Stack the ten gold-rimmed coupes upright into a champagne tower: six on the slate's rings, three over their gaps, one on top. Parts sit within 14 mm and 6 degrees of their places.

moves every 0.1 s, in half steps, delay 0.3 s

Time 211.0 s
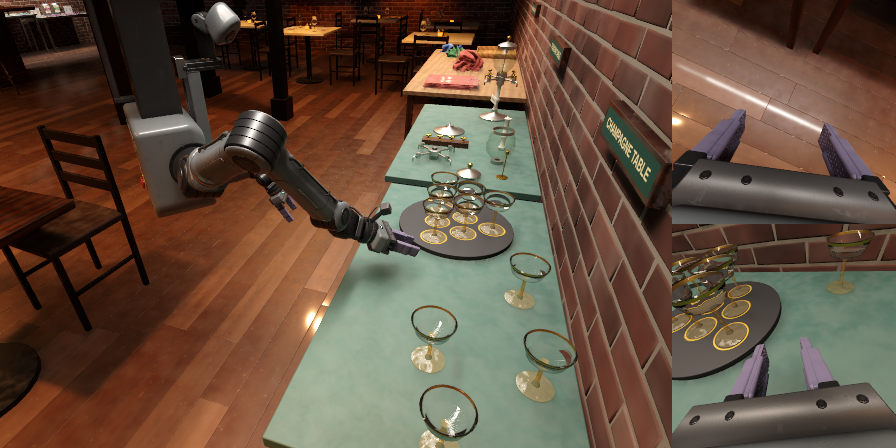C531 R553657469590543509510500401041e461561428 L452730644549587498492502400094e346683627

R462502397499510498500e475488496
R462502397500512500500e477492495
R462502397500512500500e481494494
R467502397499510498500e487498492
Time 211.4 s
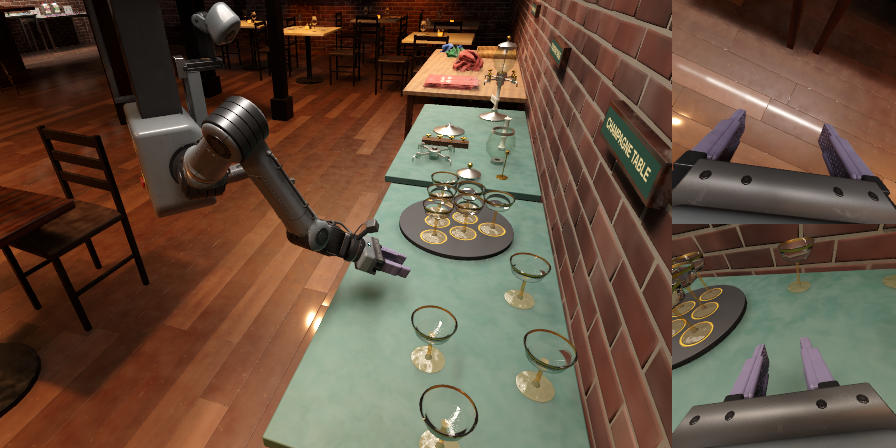C531 R542656443591542501501500400041e454556427 L452730644549587498492502400094e346683627

R471504396500510500500
R477506396500510500500
R488508398500510500500
R499510411500510500500
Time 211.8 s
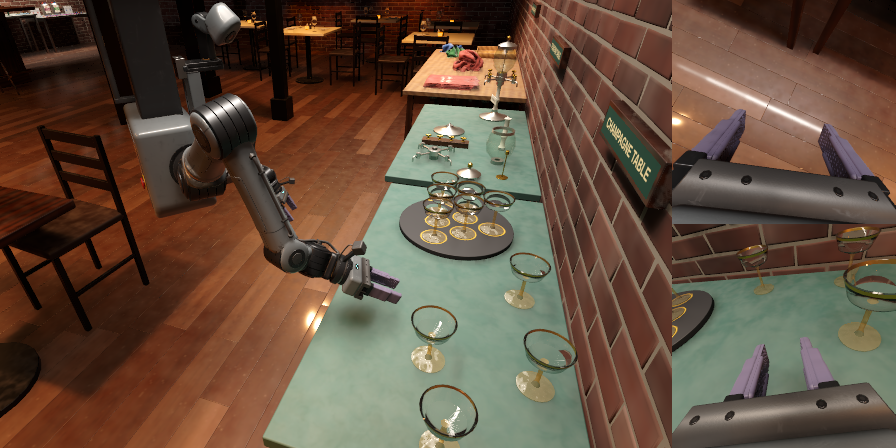C531 R535657423591542494494500400041e450555425 L452730644549587498492502400094e346683627

R508508430500508500500
R512506447497506499500
R510506467
R505504484500502500500
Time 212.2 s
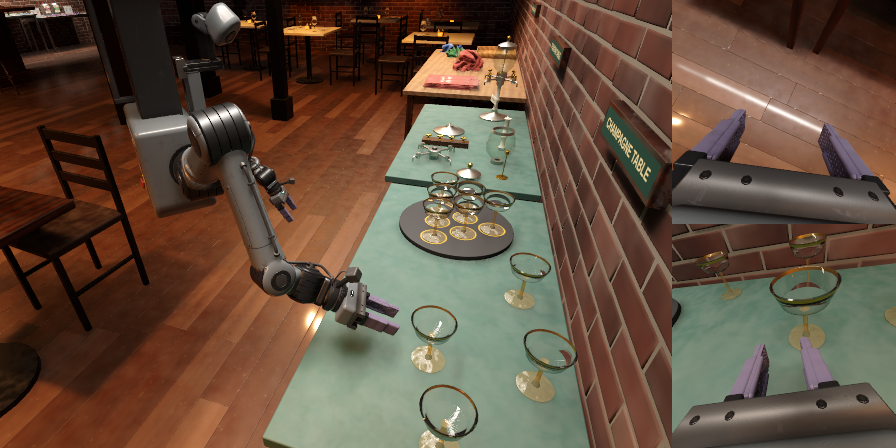C531 R533659402590542488487500401041e450559422 L452730644549587498492502400094e346683627

hold
hold
hold
hold
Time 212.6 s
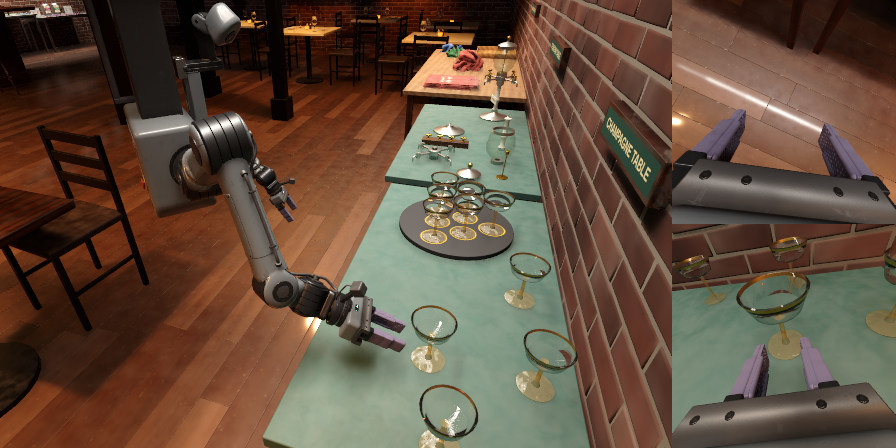C531 R535659395590542486485500401041e450560421 L452730644549587498492502400094e346683627

R516508499
R535516497
R549524496
R558526495
R555526494
